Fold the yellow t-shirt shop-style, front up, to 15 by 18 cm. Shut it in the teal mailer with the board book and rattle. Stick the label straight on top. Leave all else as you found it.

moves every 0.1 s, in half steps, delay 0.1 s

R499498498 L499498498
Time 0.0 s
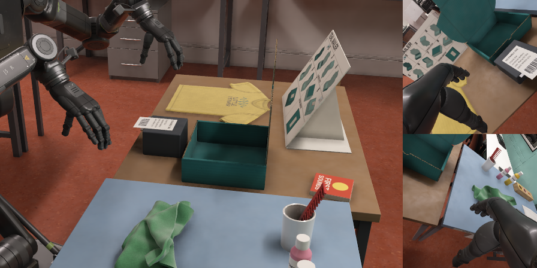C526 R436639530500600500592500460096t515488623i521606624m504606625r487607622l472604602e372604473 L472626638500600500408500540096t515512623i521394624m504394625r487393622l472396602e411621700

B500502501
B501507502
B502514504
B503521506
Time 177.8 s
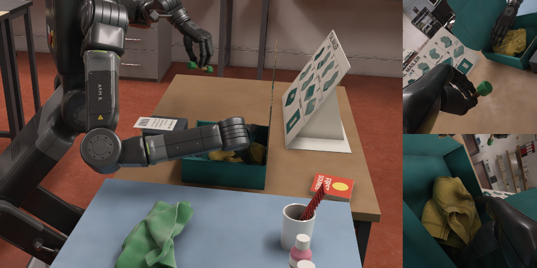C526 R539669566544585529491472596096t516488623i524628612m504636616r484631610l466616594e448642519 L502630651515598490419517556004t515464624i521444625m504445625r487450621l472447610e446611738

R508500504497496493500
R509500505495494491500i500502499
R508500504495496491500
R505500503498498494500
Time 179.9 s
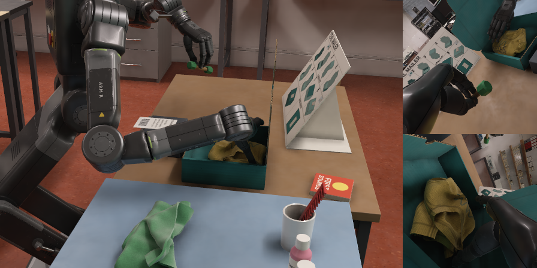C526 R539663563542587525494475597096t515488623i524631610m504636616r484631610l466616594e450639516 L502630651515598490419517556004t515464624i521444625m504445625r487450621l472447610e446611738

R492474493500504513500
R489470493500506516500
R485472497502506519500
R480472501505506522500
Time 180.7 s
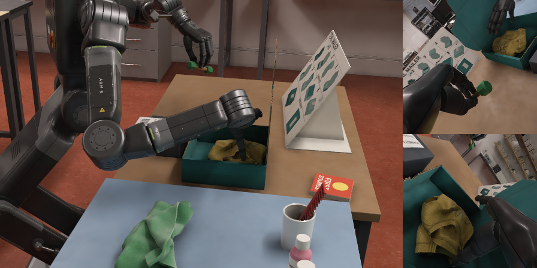C526 R532654562521594527507471595096t515488623i524631610m504636616r484631610l466616594e452634511 L502630651515598490419517556004t515464624i521444625m504445625r487450621l472447610e446611738

R473502517508502519500
R475508517507500515500
R478510515506500511500
R484508513503500507500
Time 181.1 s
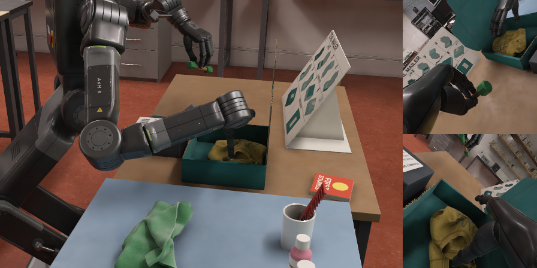C526 R526655565509594532513467594096t515488623i524631610m504636616r484631610l466616594e450635511 L502630651515598490419517556004t515464624i521444625m504445625r487450621l472447610e446611738

R492504509
hold
hold
hold
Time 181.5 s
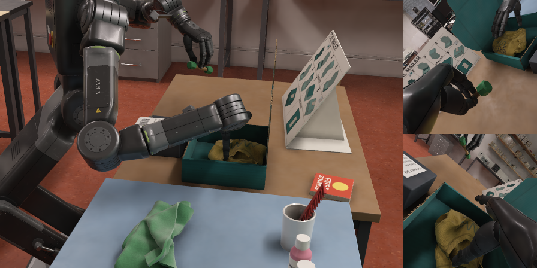C526 R524656567505594534514466593096t515488623i524631610m504636616r484631610l466616594e448635511 L502630651515598490419517556004t515464624i521444625m504445625r487450621l472447610e446611738

R499502498498500501500
R499506496496500501500
R499512493494500502500
R499514493493500501500
R499518496491500502500
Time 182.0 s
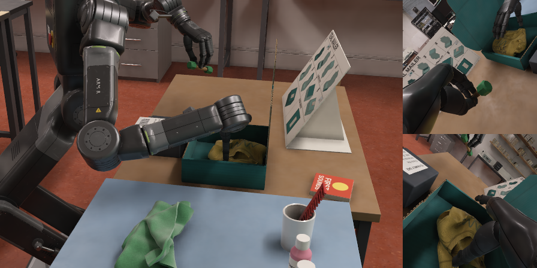C526 R523658566504595531514469594096t515488623i524631610m504636616r484631610l466616594e449635511 L502630651515598490419517556004t515464624i521444625m504445625r487450621l472447610e446611738

R499518498490500500500
R500520500491500502500
R500520503
R502520506497500500500
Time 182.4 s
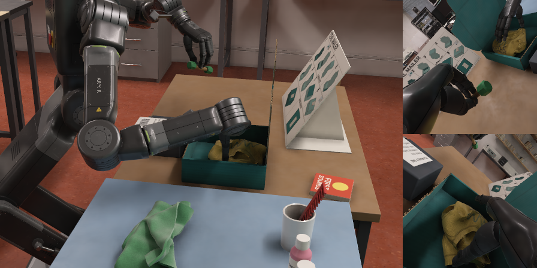C526 R523663565503597525515475596096t515488623i524631610m504636616r484631610l466616594e449634510 L502630651515598490419517556004t515464624i521444625m504445625r487450621l472447610e446611738

R502520509
R502520509
R502516509
R502512509503500500500
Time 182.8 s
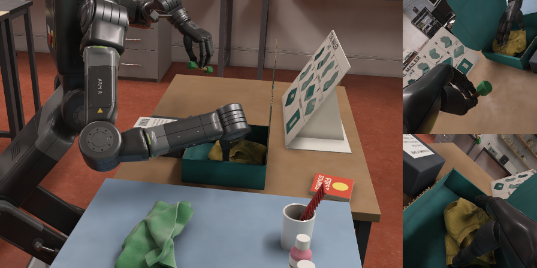C526 R524667566504597524514475596096t515488623i524631610m504636616r484631610l466616594e449635511 L502630651515598490419517556004t515464624i521444625m504445625r487450621l472447610e446611738

R502508509
hold
hold
hold
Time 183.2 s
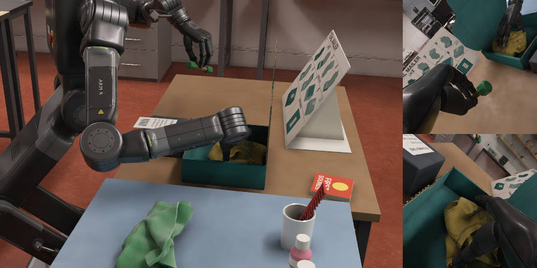C526 R524668567503597526515474596096t516487623i524631610m504636616r484631610l466616594e449636512 L502630651515598490419518556004t515464624i521444625m504445625r487450621l472447610e446611738

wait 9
R497500503
R493500503
R488498504
R485498504
R485500504
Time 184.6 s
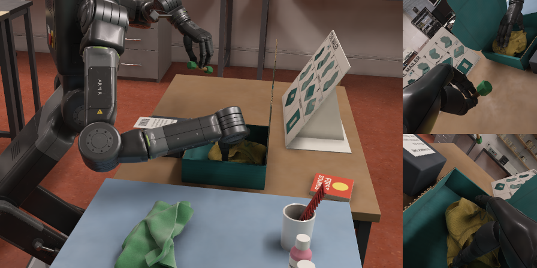C526 R523668567503597525514474596096t514487623i524631610m504636616r484631610l466616594e448636512 L502630651515598490419517556004t515464624i521444625m504445625r487450621l472447610e446611738

R485500504
R484500505
R484500505
R484498505
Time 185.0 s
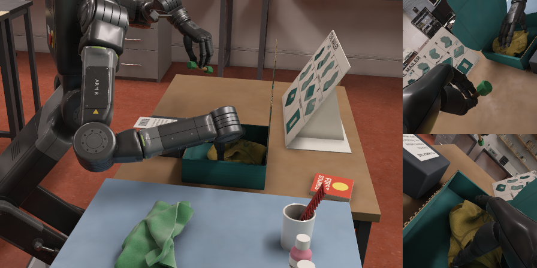C526 R519669568503597525514474596096t514488623i524631610m504636616r484631610l466616594e444637512 L502630651515598490419517556004t515464624i521444625m504445625r487450621l472447610e446611738

R485498504
R485500504
R488500504
R493500503
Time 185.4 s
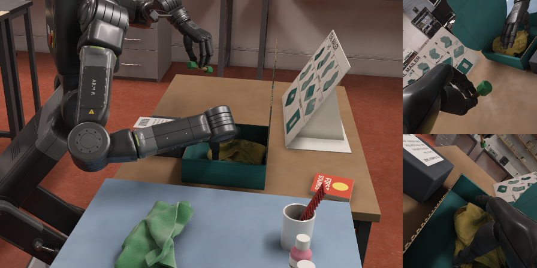C526 R517669568503597526515474596096t515488623i524631610m504636616r484631610l466616594e442637512 L502630651515598490419517556004t515464624i521444625m504445625r487450621l472447610e446611738

R495498504
R497498503
hold
hold
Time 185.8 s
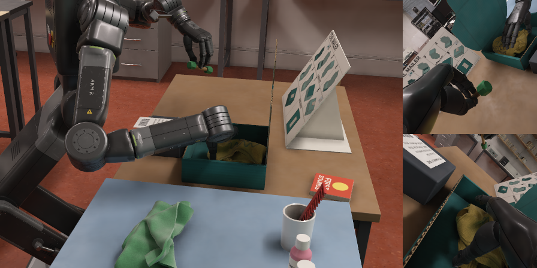C526 R515669569503597526515474595096t515488623i524631610m504636616r484631610l466616594e440637512 L502630651515598490419517556004t515464624i521444625m504445625r487450621l472447610e446611738

hold
R494496502502500499500
R490494503504500499500 Lt502488496i500510496
R484490505509500498500
R481488508510500497500
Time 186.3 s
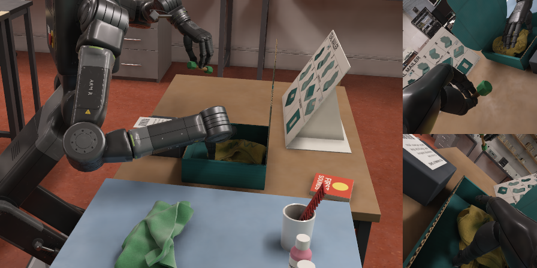C526 R514668569504596527514473595096t515488623i524631610m504636616r484631610l466616594e439637513 L502630651515598490419517556004t515464624i521444625m504445625r487450621l472447610e446611738

R479488512512500498500
R478488515513500497500
R481490521515500496500
R483492524513498494500
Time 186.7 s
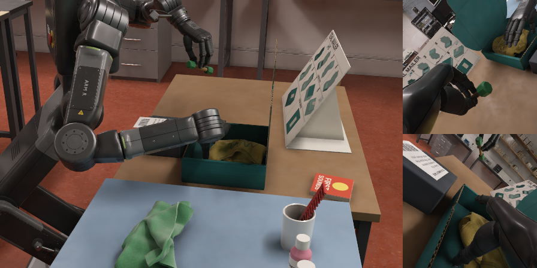C526 R510666571506593535514464592096t515488623i524631610m504636616r484631610l466616594e434638515 L502630651515598490419518556004t515464624i522444625m504444625r487450621l472447610e446611738

R487492528513498494500
R490494529513500494500
R493496529512500496500
R495496529510500497500
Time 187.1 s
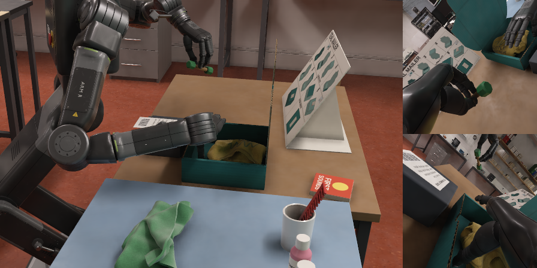C526 R507664576509589544512455588096t515488623i524631610m504636616r484631610l466616594e429641519 L502630651515598490419518556004t515464624i522444625m504444625r487450621l472447610e446611738

R498498530507500497500
R499498531506500498500 Lt504488496
R502498532504500499500
R502498532503500497500
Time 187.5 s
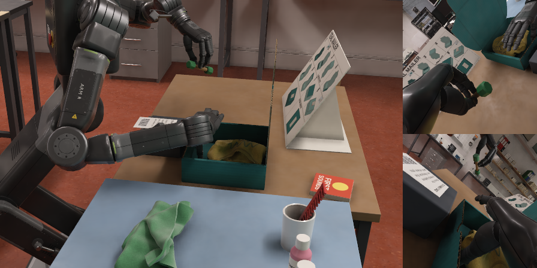C526 R506664583511586550511449585096t515488623i524631610m504636616r484631610l466616594e428643522 L502630651515598490419518556004t515464624i522444625m504444625r487450621l472447610e446611738

R504500533503500497500
R505500532504500499500
R511500530504500499500
R516500526
